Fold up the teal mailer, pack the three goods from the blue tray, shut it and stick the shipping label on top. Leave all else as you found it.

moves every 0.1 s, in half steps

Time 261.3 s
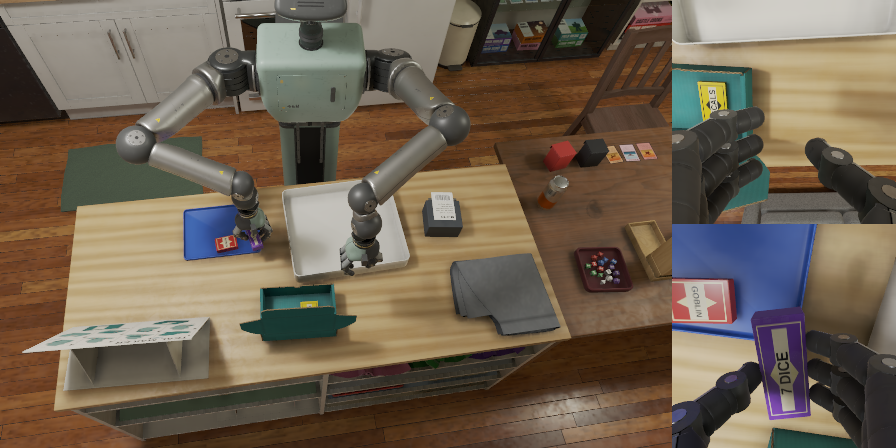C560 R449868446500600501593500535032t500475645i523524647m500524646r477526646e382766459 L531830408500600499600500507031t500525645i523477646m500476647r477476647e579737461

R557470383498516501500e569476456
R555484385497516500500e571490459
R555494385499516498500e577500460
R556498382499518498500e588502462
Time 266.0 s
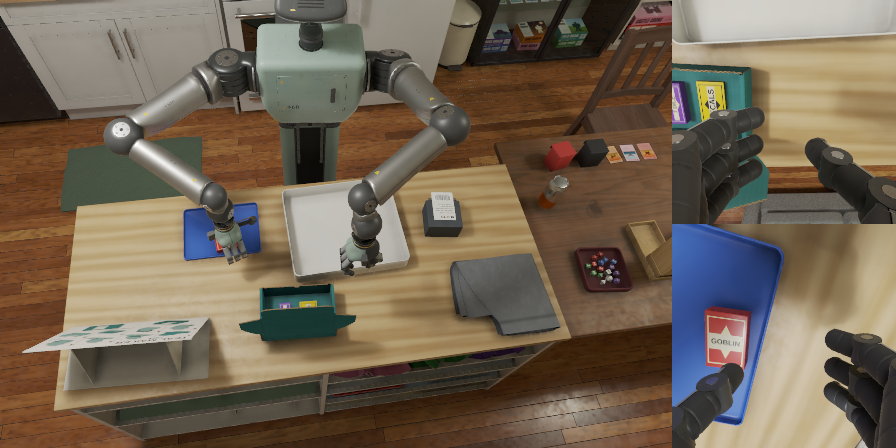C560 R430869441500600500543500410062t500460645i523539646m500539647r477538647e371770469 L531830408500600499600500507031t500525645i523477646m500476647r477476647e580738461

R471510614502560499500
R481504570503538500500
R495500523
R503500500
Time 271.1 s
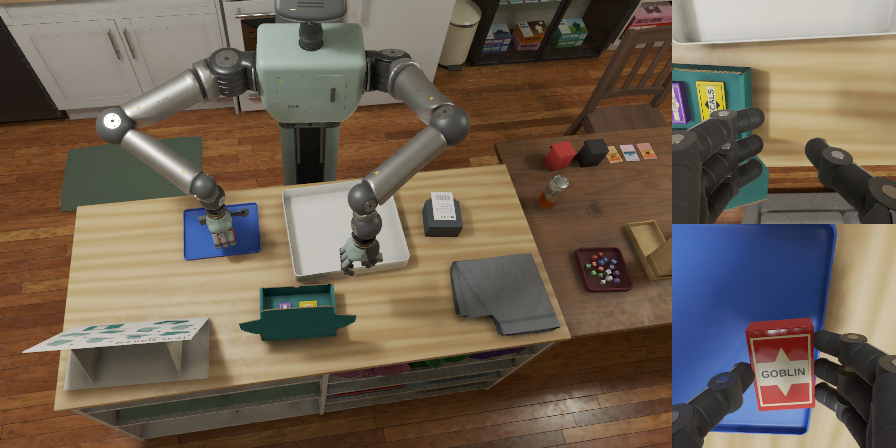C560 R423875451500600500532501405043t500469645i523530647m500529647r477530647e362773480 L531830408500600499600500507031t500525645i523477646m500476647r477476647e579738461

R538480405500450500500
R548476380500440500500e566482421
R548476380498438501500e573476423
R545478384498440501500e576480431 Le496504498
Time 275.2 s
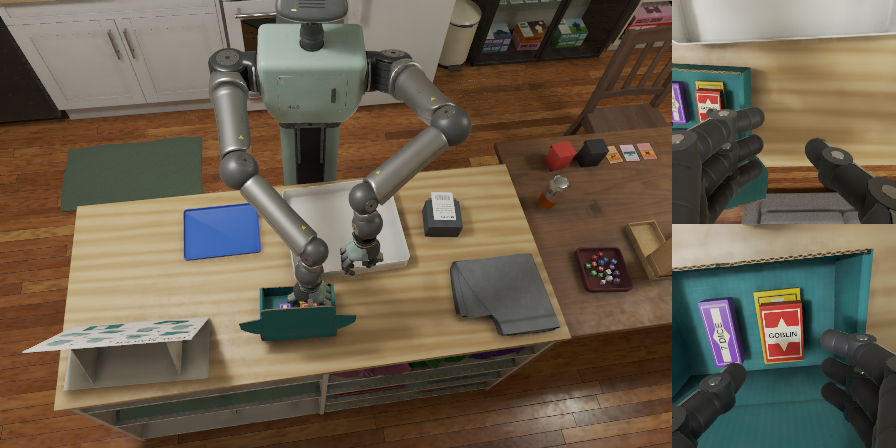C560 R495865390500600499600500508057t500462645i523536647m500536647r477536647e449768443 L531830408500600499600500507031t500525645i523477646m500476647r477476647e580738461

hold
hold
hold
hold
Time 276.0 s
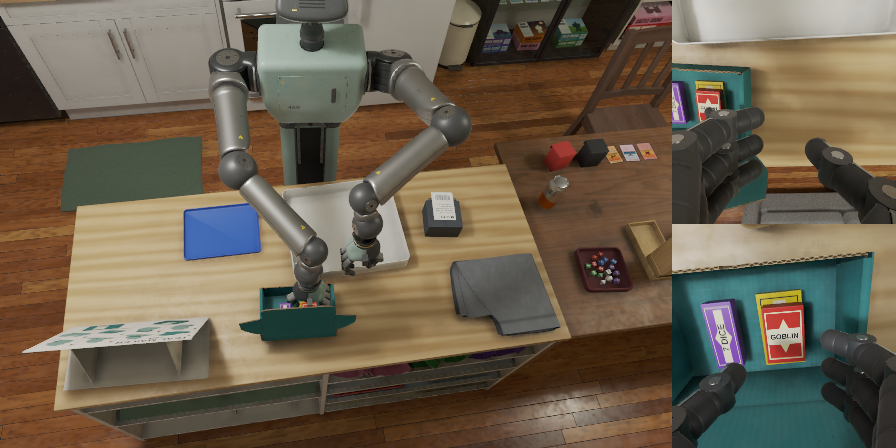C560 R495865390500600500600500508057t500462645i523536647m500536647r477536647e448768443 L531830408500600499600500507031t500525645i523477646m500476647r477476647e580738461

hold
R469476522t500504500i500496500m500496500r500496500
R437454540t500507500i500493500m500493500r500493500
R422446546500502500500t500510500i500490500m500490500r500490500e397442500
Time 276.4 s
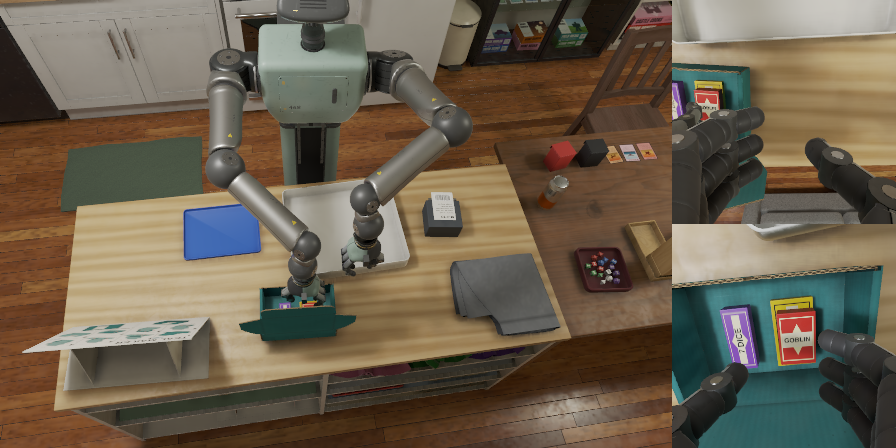C560 R489860394500600500600500508052t500464645i523533647m500533647r477533647e437764442 L532830408500600499600500507031t500525645i523477646m500476647r477476647e580738461

R424450549t500512500i500489500m500489500r500489500e413442508
R428448547t500503500i500499500m500498500r500499500e414454514
R434452542t500507498i500497499m500496499r500497499e425452519
R460470526t500503500i500497500m500497500r500497500e463464514
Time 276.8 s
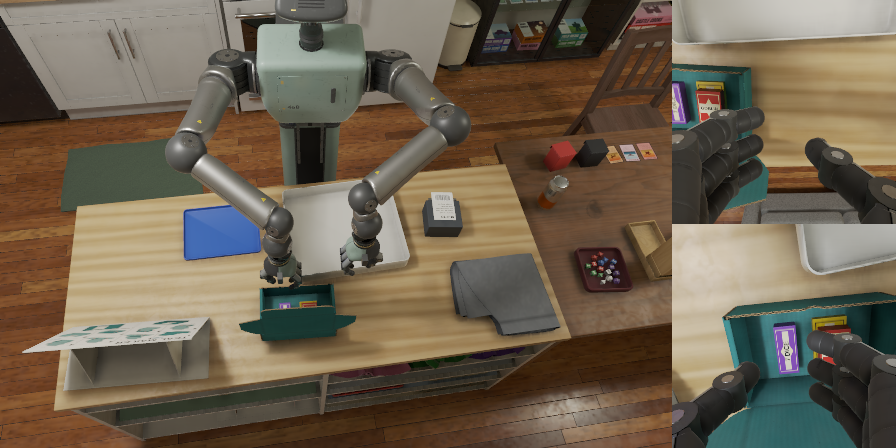C560 R473850404500600499600500507036t500473645i523526647m500526647r477526647e417751445 L531830408500600499600500507031t500525645i523477646m500476647r477476647e580738461

Rt500502500i500499500m500499500r500499500
Rt500504499i500498500m500498500r500498500
Rt500502500i500498500m500498500r500498500
Ri500499500m500499500r500499500
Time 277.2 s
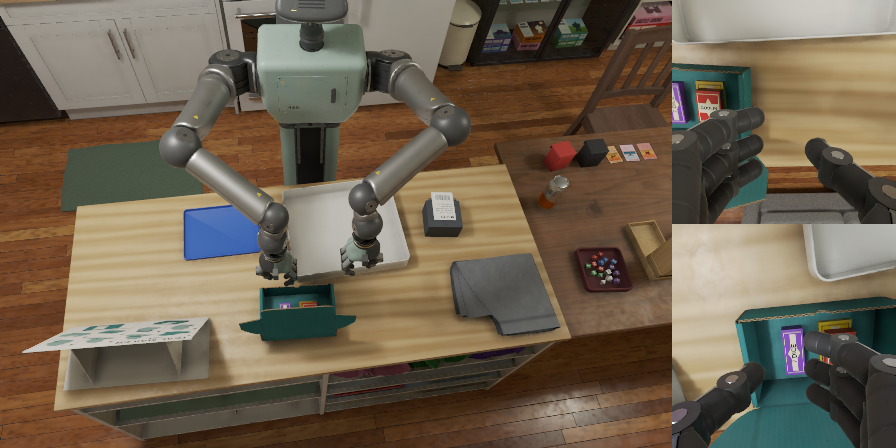C560 R471848405500600500600500507029t500476644i523523646m500523647r477524646e416749446 L531830408500600499600500507031t500525645i523477646m500476647r477476647e580738461

Rt500505499i500497499m500497499r500497499
Rt500499500i500501500m500499500r500501500
Rt500502500i500499500m500498500r500499500
R501498502t500499501m500500501
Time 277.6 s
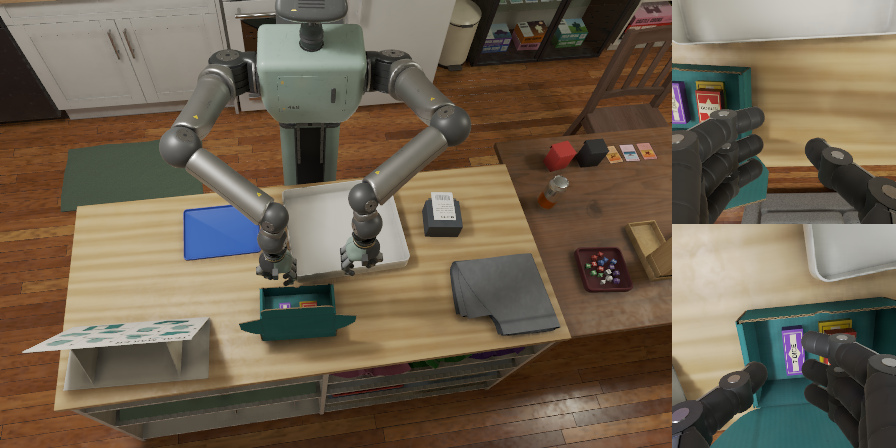C560 R471848405500600500600500507026t500478644i523522646m500521646r477523646e416749446 L531830408500600499600500507031t500525645i523477646m500476647r477476647e580738461

hold
hold
hold
B500496501
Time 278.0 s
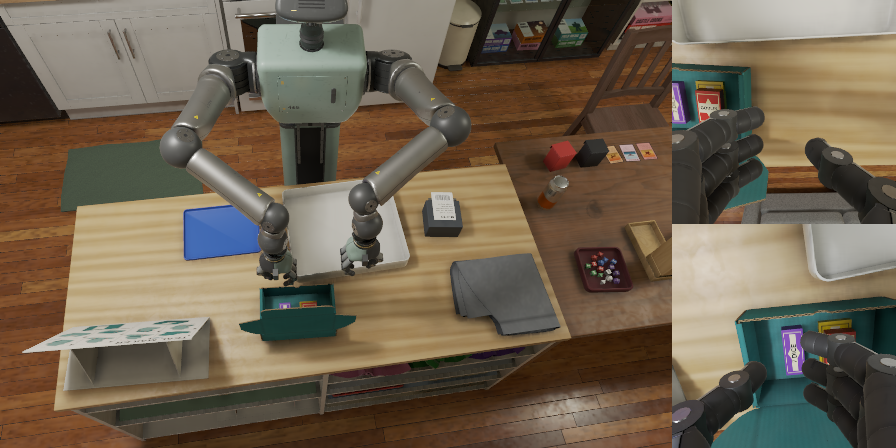C560 R472848405500600500600500507027t500477645i523521646m500521647r477522646e416749446 L531830408500600499600500507031t500525645i523477646m500476647r477476647e580738461

B501484502
B502469502
B503460503
B503461503
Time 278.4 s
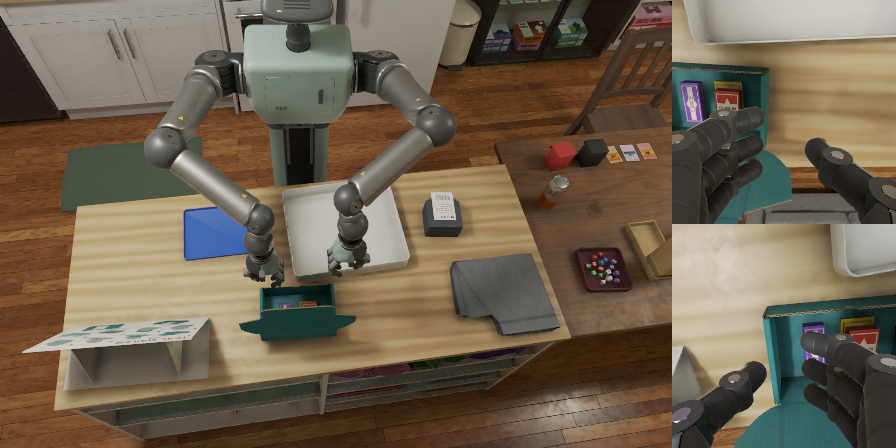C560 R459848403500600500600500508027t500477645i523521646m500521647r477522646e405749444 L519830407500600499600500507031t500525645i523477646m500476647r477476647e569738460

B503472502
B501488500
hold
hold
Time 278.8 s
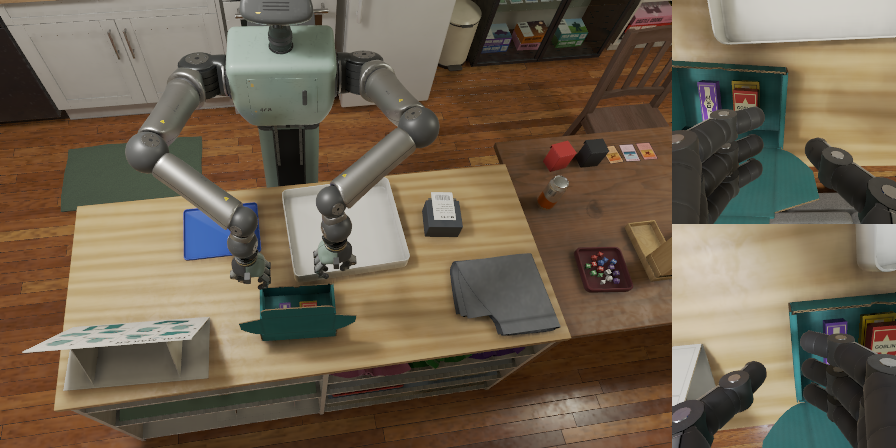C560 R454848402500600500600500508027t500477645i523521646m500521647r477522646e399749443 L514830406500600499600500508031t500525645i523477646m500476647r477476647e562738459

hold
hold
hold
hold
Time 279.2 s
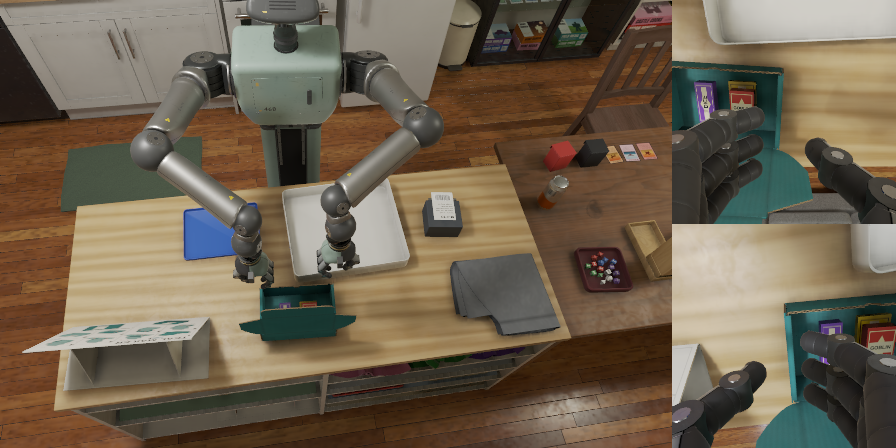C560 R454848402500600500600500508027t500477645i523521646m500521647r477522646e399749443 L514830406500600499600500507031t500525645i523477646m500476647r477476647e562738459

hold
hold
hold
R502500503 L502500503
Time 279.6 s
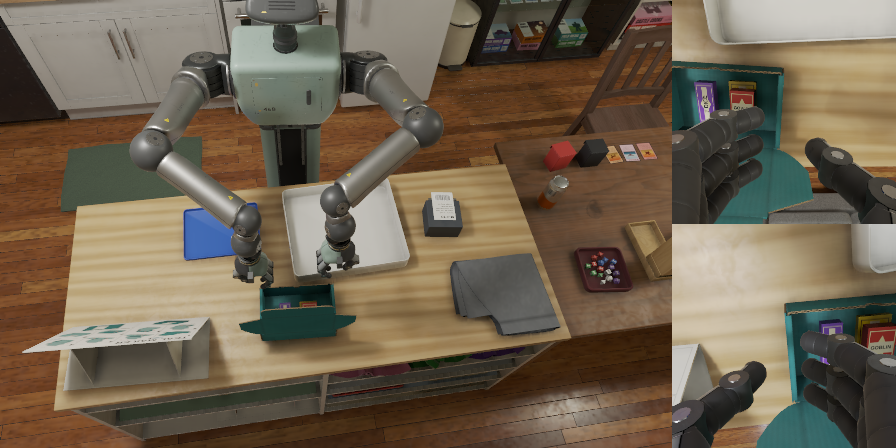C560 R455848402500600500600500508027t500477645i523521646m500521647r477522646e399749443 L514830406500600499600500508031t500525645i523477646m500476647r477476647e562738459

R498510501e506514498 L497510502e495514496
R497528502e504532499 L497526502e495532496
R497542502e504544499 L498540501e495544496
R498544501e504548499 L501546502e495546496
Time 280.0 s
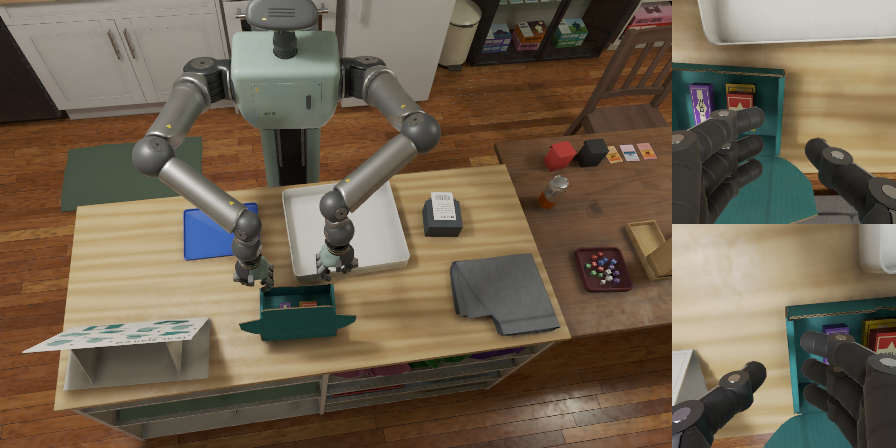C560 R454856402500600500600500508027t500477645i523521646m500521647r477522646e399755443 L514837406500600499600500508031t500525645i523477646m500476647r477476647e562743459

R501540502e504544499 L501542502e495544496
R501528504e504536499 L501528504e496536498
hold
R500498503
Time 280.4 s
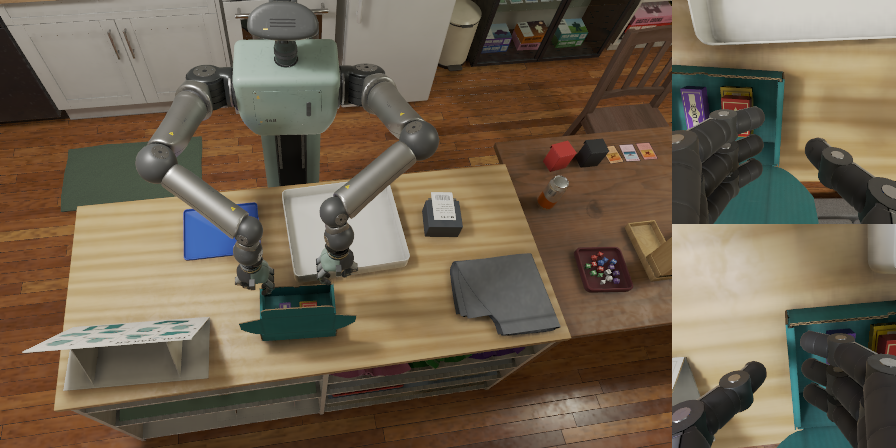C560 R455861402500600500600500508027t500477645i523521646m500521647r477522646e399762443 L514842406500600499600500508031t500525645i523477646m500476647r477476647e562750459

hold
hold
hold
R505490507490482490500
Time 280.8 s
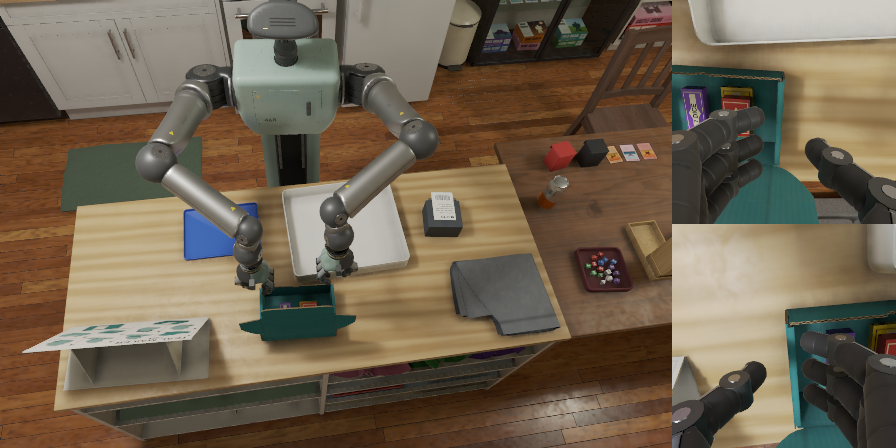C560 R455861402501600499599499510027t500477645i523521646m500521647r477522646e399762443 L514843406500600499600500508031t500525645i523477646m500476647r477476647e562750459

R510478510483462480500
R509472513481456477500
R509472513480456475500
R510474510480456475500
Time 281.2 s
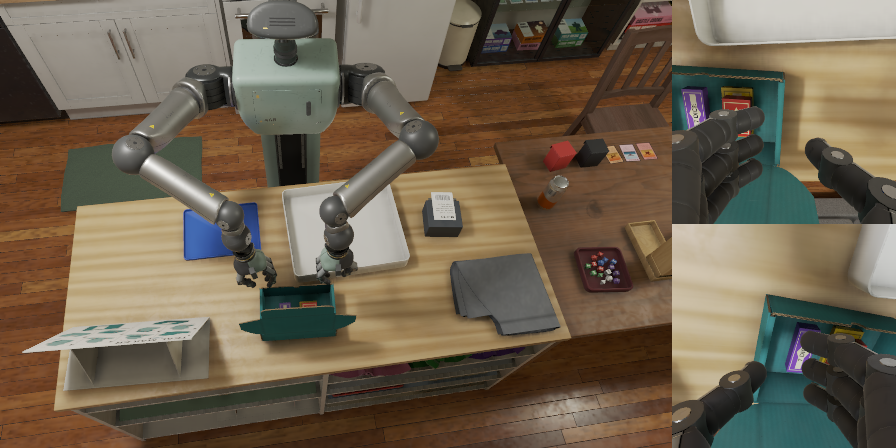C560 R458855404521597488589486543027t500477645i523521646m500521647r477522646e384760447 L514842406500600499600500508031t500525645i523477646m500476647r477476647e562750459

R510472503480456475500
R502462482478454476500e445502529
R493448459477452475500e454498528
R488440445479450473500
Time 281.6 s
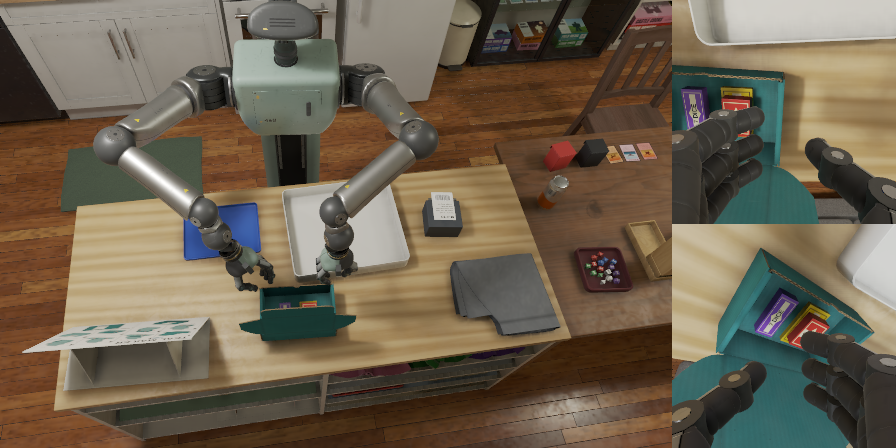C560 R458846397543589485565481574027t500477645i523521646m500521647r477522646e371761454 L514842406500600499600500508031t500525645i523477646m500476647r477476647e562750459

R487440443479450473500
R488444445477450475500
R488444445476450473500
R488442445479452473500
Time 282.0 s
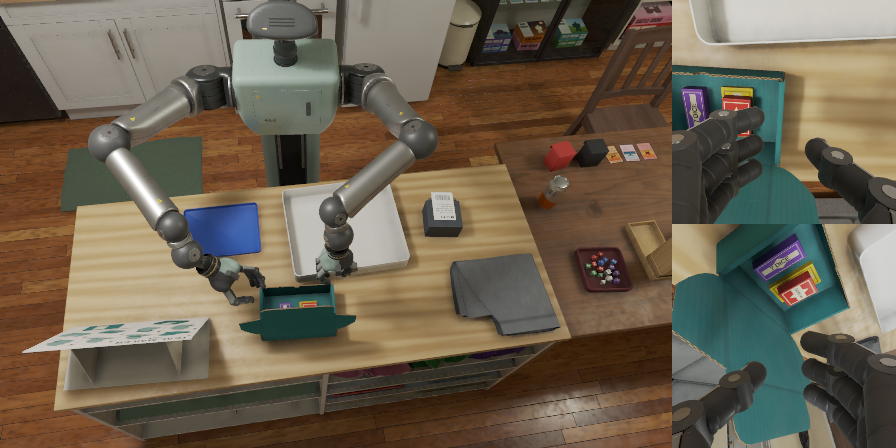C560 R455833385565576492529485595027t500477645i523521646m500521647r477522646e367762456 L514843406500600499600500508031t500525645i523477646m500476647r477476647e562750459

R489442444477452475500
R492444444476450473500
R491448450480454475500
R495466469487472485500
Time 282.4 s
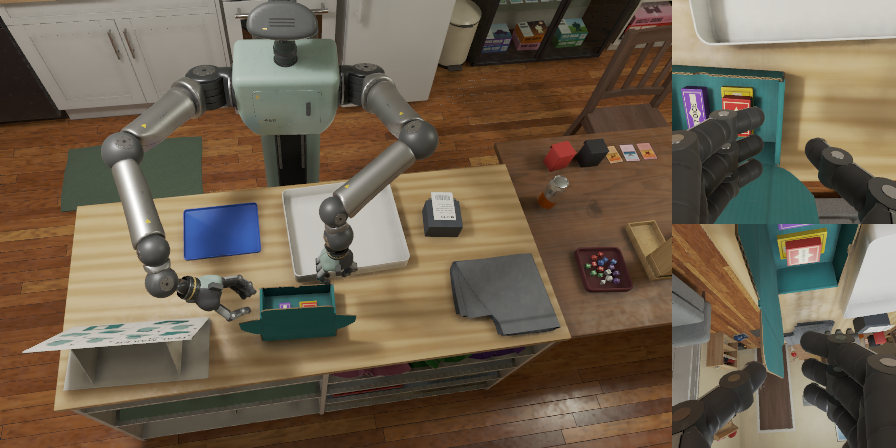C560 R453821373578562506494499600027t500477645i523521646m500521647r477522646e376762451 L514843406500600499600500508031t500525645i523477646m500476647r477476647e562750459

hold
hold
R500496507500500500500
hold
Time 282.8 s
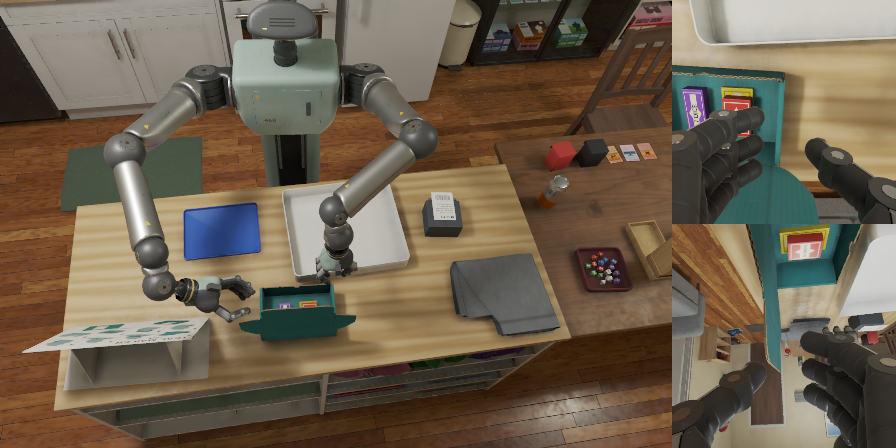C560 R453821373579562507492500600027t500477645i523521646m500521647r477522646e378762450 L514842406500600499600500508031t500525645i523477646m500476647r477476647e562750459

hold
hold
hold
R524518488
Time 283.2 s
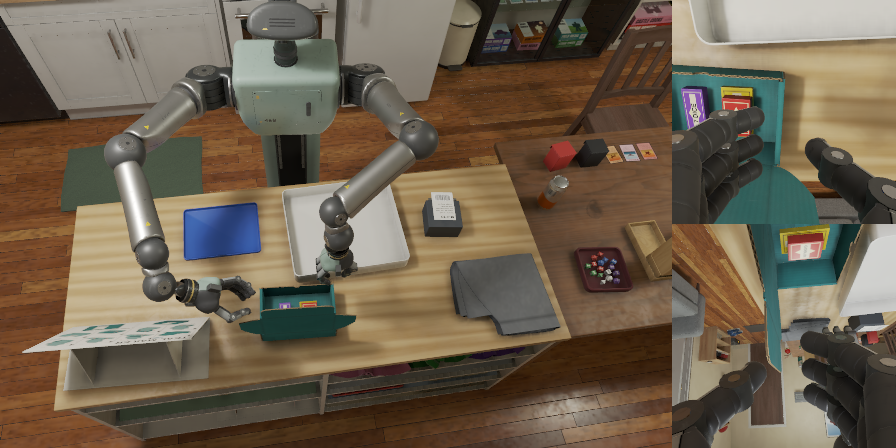C560 R454821372579562507492500600027t500477645i523521646m500521647r477522646e378762450 L514843406500600499600500508031t500525645i523477646m500476647r477476647e562750459

R544536476
R547538484
R541528495 L503500500
R533522506
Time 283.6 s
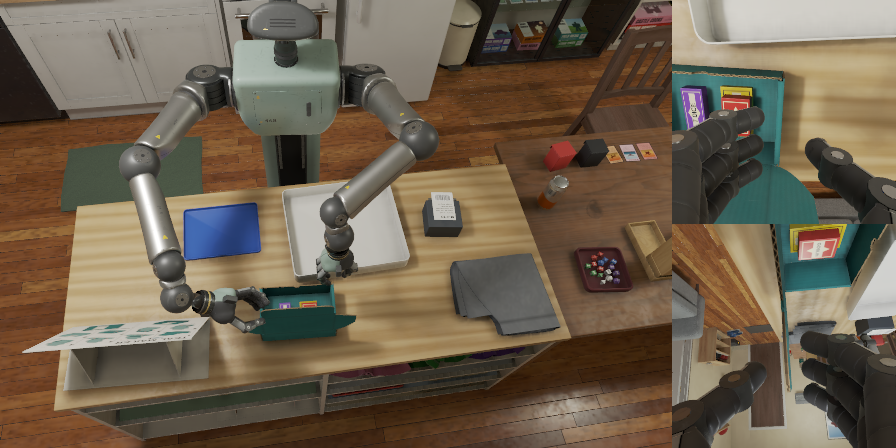C560 R463829369578562507491499600027t500477645i523521646m500521647r477522646e386767445 L514843406500600499600500508031t500525645i523477646m500476647r477476647e562750459

R529520509
R519512506
hold
hold
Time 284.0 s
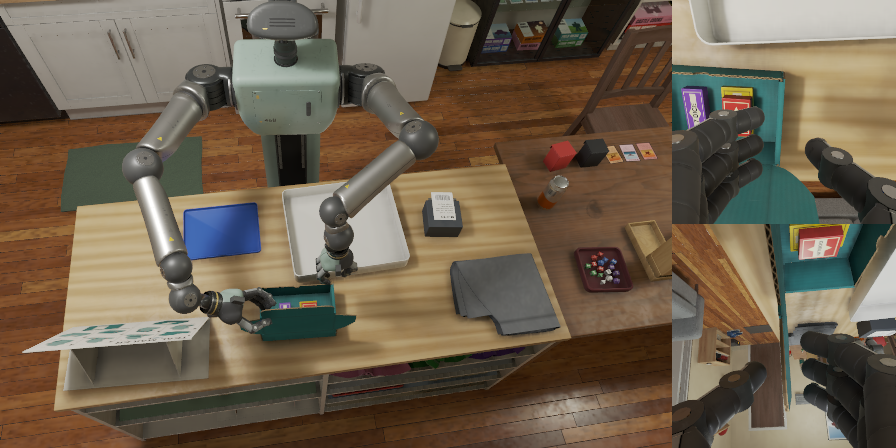C560 R467832369578562507492500600027t500477645i523521646m500521647r477522646e388769444 L514842406500600499600500508031t500525645i523477646m500476647r477476647e562750459

Rt500502499i500499500m500497499r500499500
Rt500506499i500496500m500494499r500496500
Rt500505500
Rt500505500i500496500m500495500r500496500
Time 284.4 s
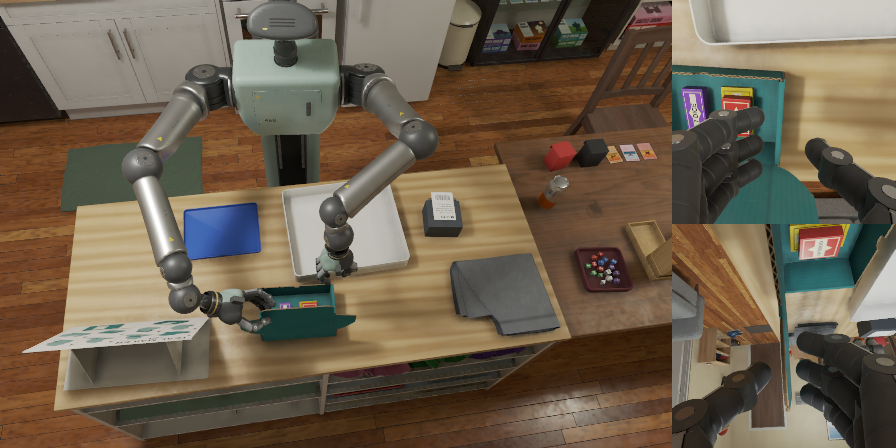C560 R467832369578562507492500600017t500481645i523518646m500516646r477519646e388769444 L514843406500600499600500508031t500525645i523477646m500476647r477476647e562750459

Rt500504500i500496500m500496500r500496500
Rt500505500i500496500m500496500r500496500
Rt500505500i500496500m500495500r500496500
Rt500504500i500496500m500496500r500496500
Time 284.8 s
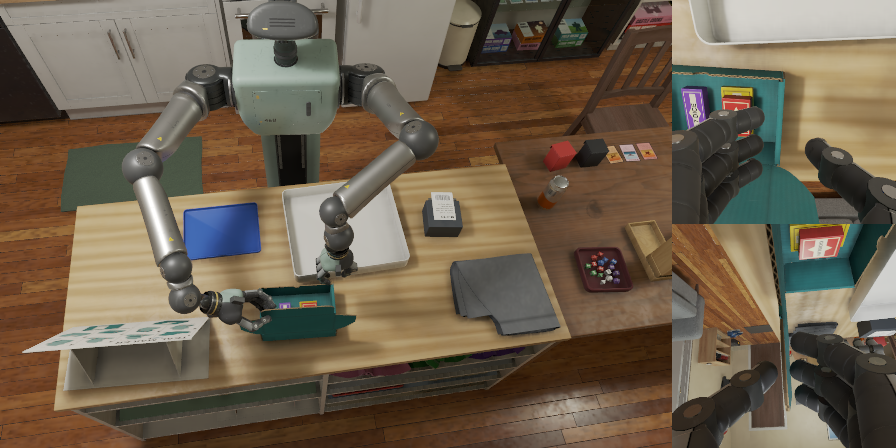C560 R467832369578562507492500600007t500486645i523514646m500511646r477514646e388769444 L514843406500600499600500508031t500525645i523477646m500476647r477476647e562750459

Rt500505500i500496500m500495500r500496500
Rt500505500i500496500m500495500r500496500
Ri500496500m500495500r500496500
Rt500500501i500496500m500500499r500496500
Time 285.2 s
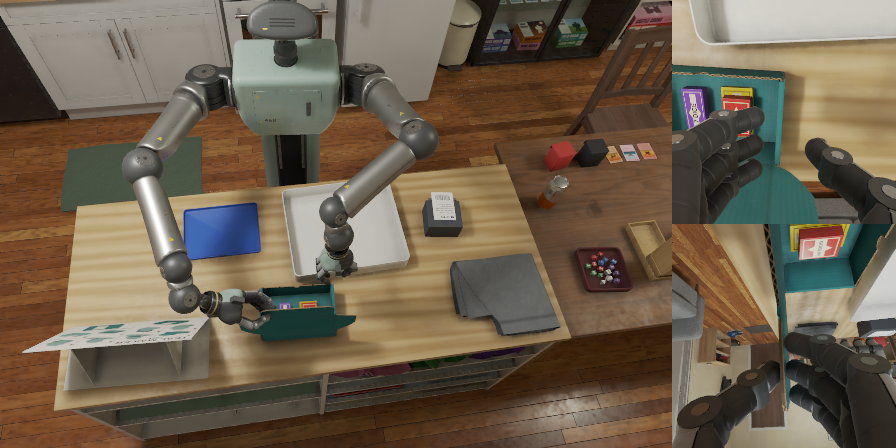C560 R466832369578562507492500600000t500490645i523509646m500508647r477510646e388769444 L514843406500600499600500508031t500525645i523477646m500476647r477476647e562750459

Rt500499499i500496500m500500499r500496500
Rt500500499i500495500r500496500
Rt500506497i500499499m500497499r500499499
Rt500515494i500495498m500493498r500496498
